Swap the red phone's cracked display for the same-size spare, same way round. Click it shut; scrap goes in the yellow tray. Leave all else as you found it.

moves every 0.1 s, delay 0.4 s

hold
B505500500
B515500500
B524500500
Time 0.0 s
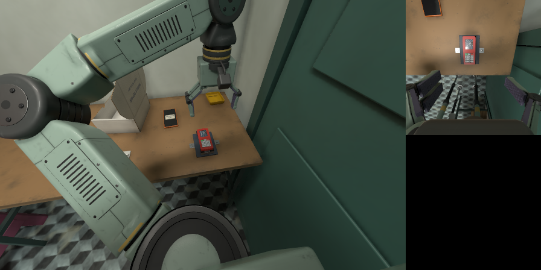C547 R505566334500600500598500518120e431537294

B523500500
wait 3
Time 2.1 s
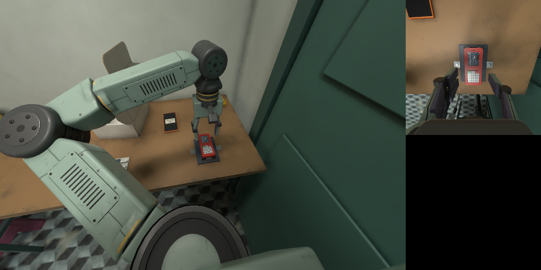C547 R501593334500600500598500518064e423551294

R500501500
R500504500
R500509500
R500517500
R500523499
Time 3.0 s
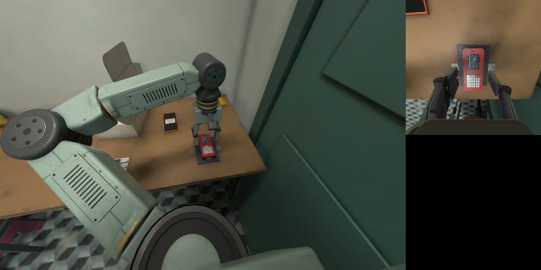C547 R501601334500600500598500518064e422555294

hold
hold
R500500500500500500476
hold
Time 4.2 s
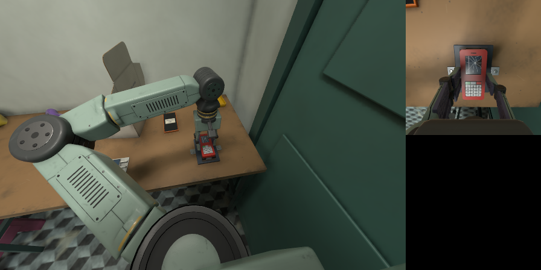C547 R501606334500600500598500518050e421557294

R500497500
R500493500
R500485500
R503483501
R516485503
R532488505
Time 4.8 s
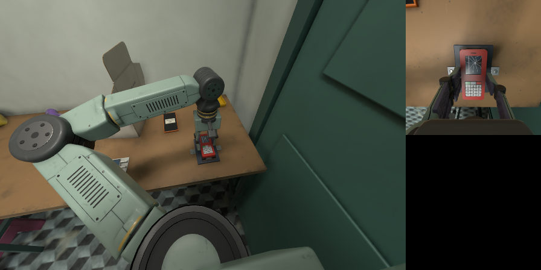C547 R501606334500600500598500518050e421557294

R544494508
R550499509
R550505509
R546512509
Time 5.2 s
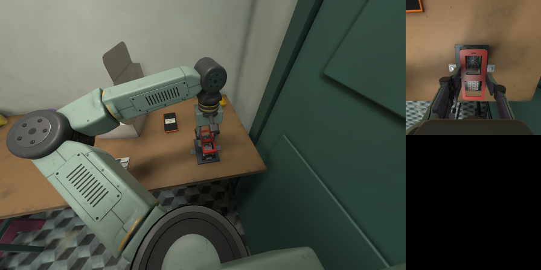C547 R505599335500600500598500518050e426552299

R531525506e522504519
R514534503
R503530501
R500521500
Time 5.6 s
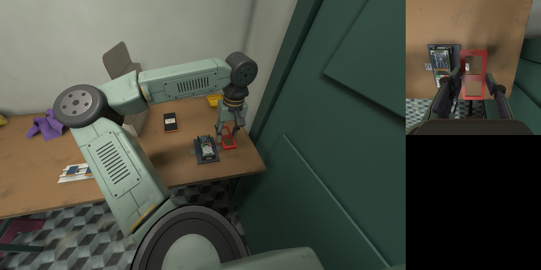C547 R526600339499600499598501518050e442549314

R499511500
R499506500
hold
R500501500
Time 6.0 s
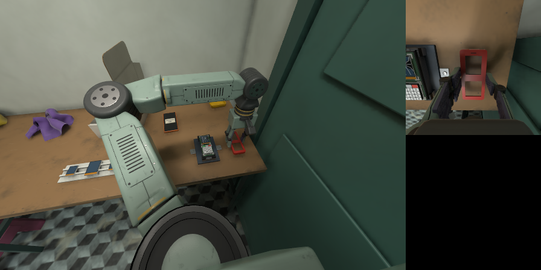C547 R532611340500600500598500518050e445552317

hold
hold
R500500500500500500512
hold
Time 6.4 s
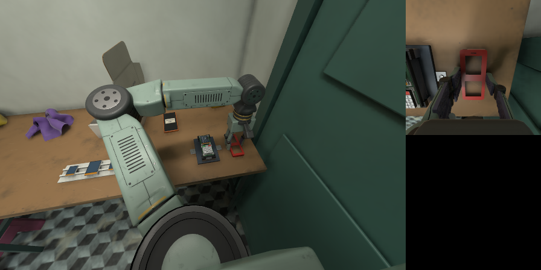C547 R532614340500600500598500518050e444553317

hold
hold
hold
hold
hold
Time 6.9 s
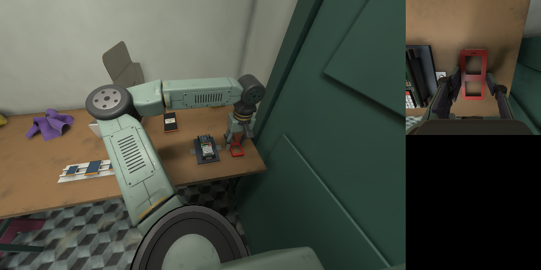C547 R532614340500600500598500518060e444553317

hold
R500495500
R500487500
R497476500
R491467500500500500479
R477467501501500501500
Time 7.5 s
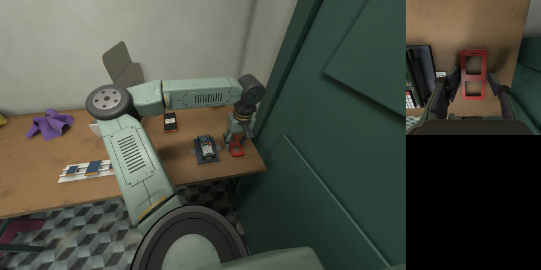C547 R532613340500600500598500518062e444553317

R464474502502500502500
R453485502503500502500
R450494503503500502500
R453499503503500502500
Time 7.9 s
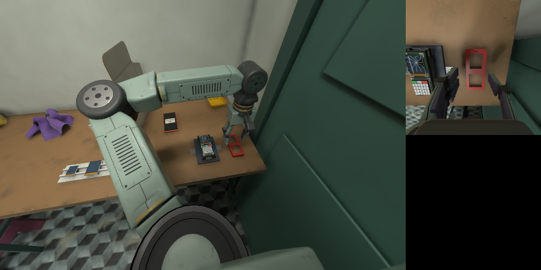C547 R527601340500600501598500518062e441548313

R461500502502500502500
R474503501
R486507501501500501500
hold
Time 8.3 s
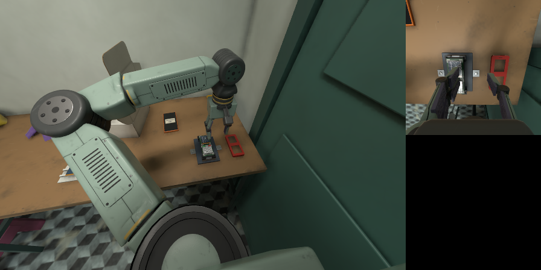C547 R507597341498600505598501518051e428550300

R499502500
hold
hold
R500505500
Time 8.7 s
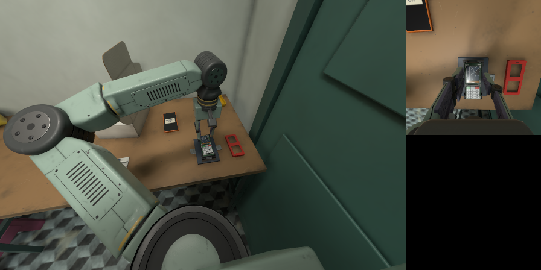C547 R500599342497600507598502518041e423552295

R500509500
R500513500
R500515500
R500511500
R500506500
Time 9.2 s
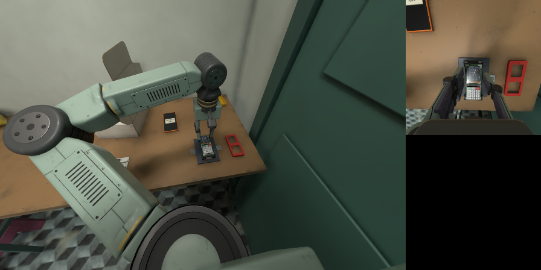C547 R500600342496600507598502518041e423553295

R500502500
hold
hold
R500500500500500500489
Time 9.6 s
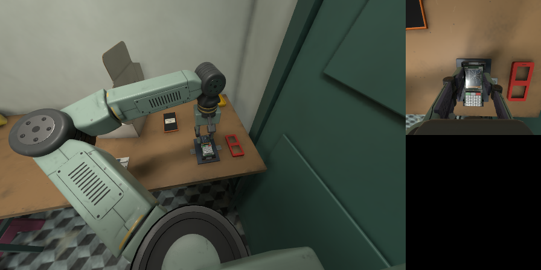C547 R500605342496600507598502518041e423555295

hold
hold
hold
hold
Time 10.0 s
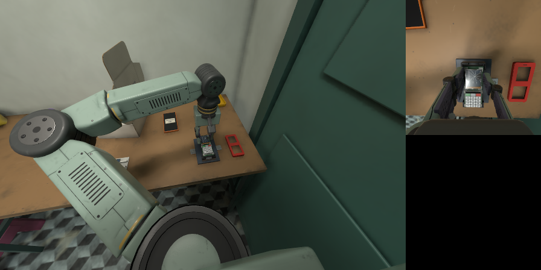C547 R500605342496600507598502518040e423555295

R500500500500500500495
hold
hold
R500496500
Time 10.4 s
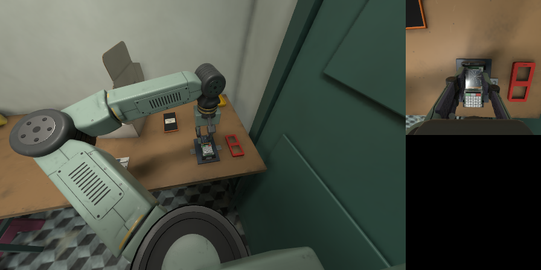C547 R500605342496600507598502518033e423555295

R500491501
R502484506
R504481514
R507487530500499500500
R510496544
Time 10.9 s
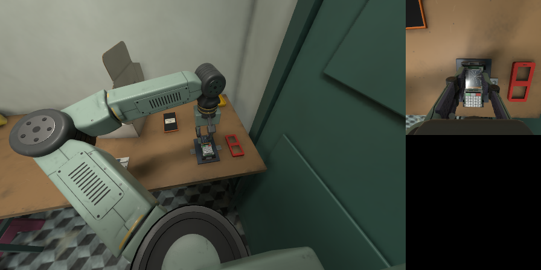C547 R500604342496600507598502518033e423554295

R512500552500498500500
R512500553
R512500553502499500500
R513500554502499500500
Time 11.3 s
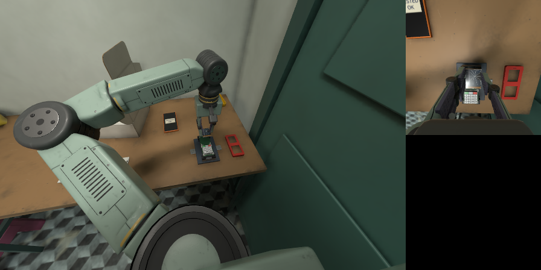C547 R502598351496600506598502519033e429552302

R513501554501498500500
R512501553
R512501552502499500500
R512500553502499500500
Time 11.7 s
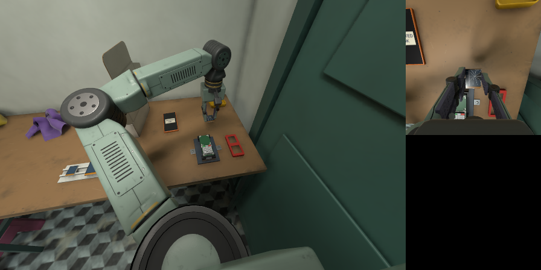C547 R507598373496600506598503521033e442552315

R512500553502498501500
R512501553
R512503549
R510506541502499500500
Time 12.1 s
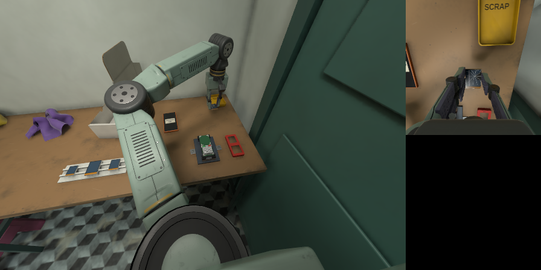C547 R512598395496600505597502523033e459554326

R506509526
R502512511
R499508503
hold
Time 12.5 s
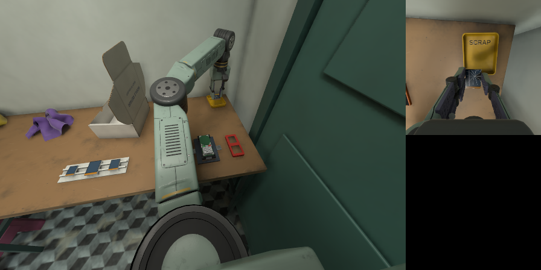C547 R517599416496600505597502525033e485557333

hold
hold
R500504500
R500509500
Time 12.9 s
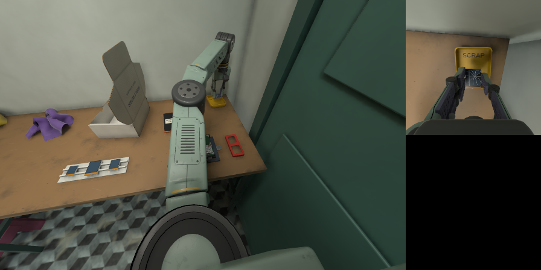C547 R518602421496600507597502525033e487558334

R500516500
R500521500
R500519500
R500514500
R500508500
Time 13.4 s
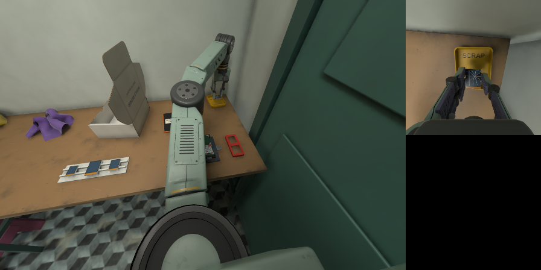C547 R518605421496600507597502526033e486560334

R500505500
hold
hold
hold
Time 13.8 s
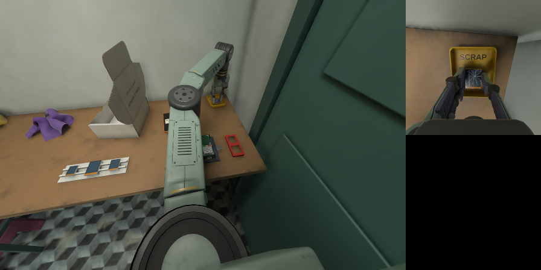C547 R518612421496600507597502525033e484563335

R500500500500500500510
R500500500500500500508
hold
hold
hold
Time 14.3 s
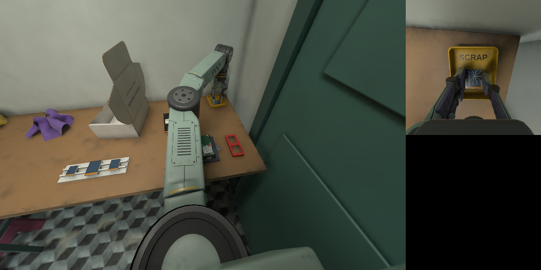C547 R518613421496600507597502525033e484563335

hold
R500494500
R500486499
R498473496
R493466491
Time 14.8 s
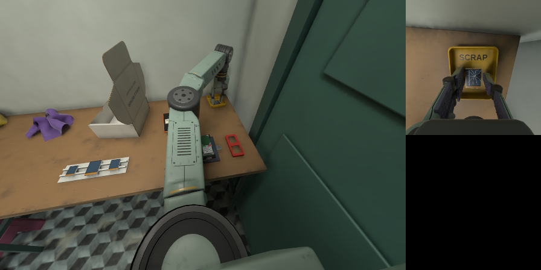C547 R518613421496600507597502525041e484563335

R483473478
R474487464500501500500
R468497457
R468500455
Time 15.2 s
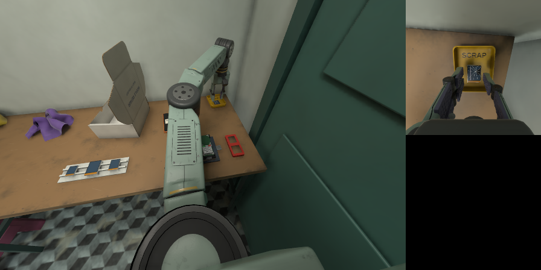C547 R517603419496600507597502525041e483558333

R468500454499501500500
R467500453
R467500454498501500500
R467501454
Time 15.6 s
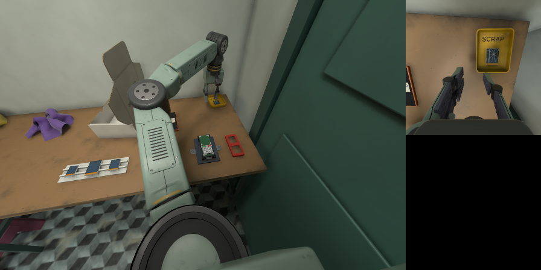C547 R505600402496600508597502524041e456554324

R467501453498501499500
R467500454
R467500454
R467500455499501500500
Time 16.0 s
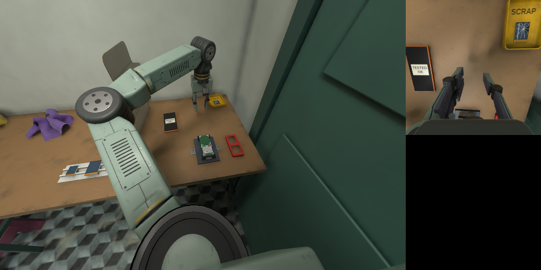C547 R491599383495600508597503523041e436553310

R468501454
R468501455
R467500454
R467500454498501500500
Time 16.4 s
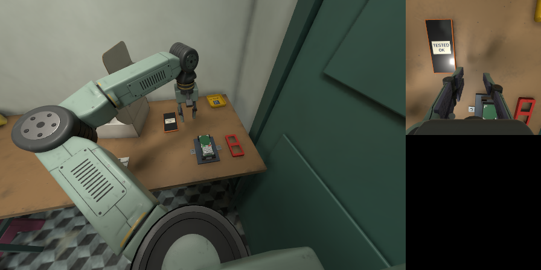C547 R477599363496600508598502522041e420554291

R468500455e484506448
R467501454499501500500e489495438
R466500455e494494436
R464500455499501500500e497503438
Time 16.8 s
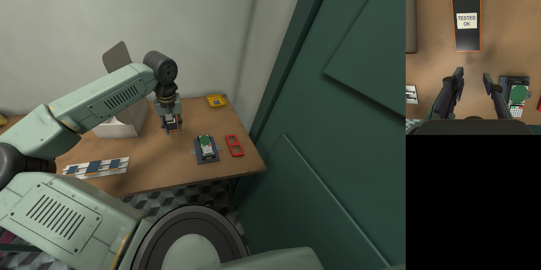C547 R462599341496600507598502521041e410557270

R460500463
R455500471499501500500e503508451
R449500480e507498457
R446500489e506498471
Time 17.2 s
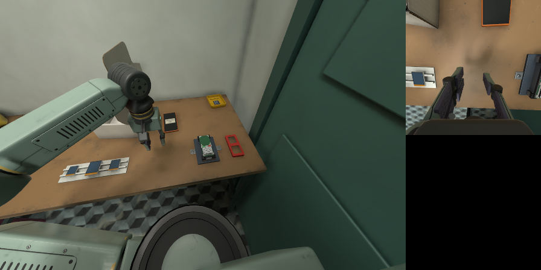C547 R449600325496600508598502519041e407557244

R449500497499501500500e502504485
R453501500
R468504500
R482507500
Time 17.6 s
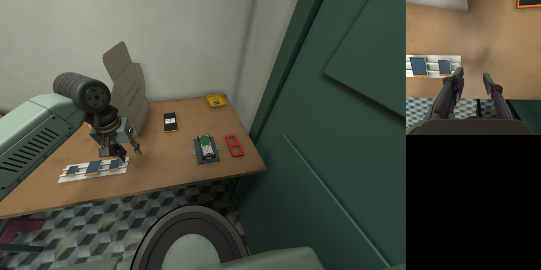C547 R429600316497600507598502518041e409559226

R494506501
hold
R500500500
hold
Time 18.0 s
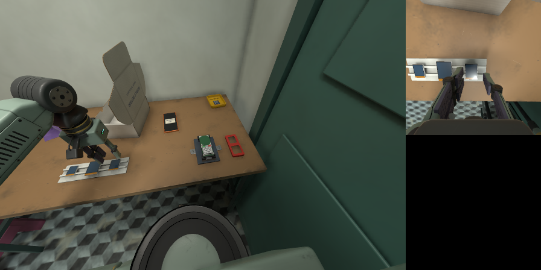C547 R414601315497600507598502518041e409562224

R500500500
R500505501
R500512501
R501519501
R501522500
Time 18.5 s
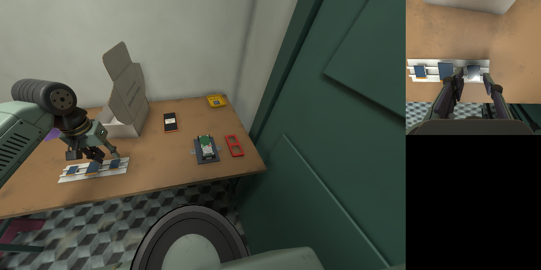C547 R414602315497600507598502518041e409562224

R500518500
R500509500
R500504500
hold
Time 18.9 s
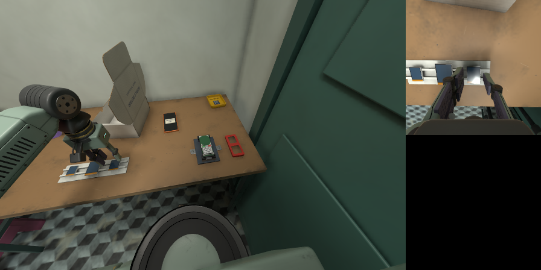C547 R414608316496600506598502518041e408566223

hold
R500501500500500500489
hold
hold
